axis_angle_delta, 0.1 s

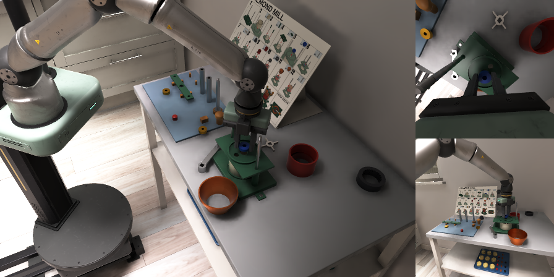R 668 66 111, 0 -1 -100, 100 3 0, 29. Camera 821 -591 806, -26 66 -71, 93 36 -1

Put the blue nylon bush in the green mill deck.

position: 0.0 0.0 -0.6; gripper: 1.9
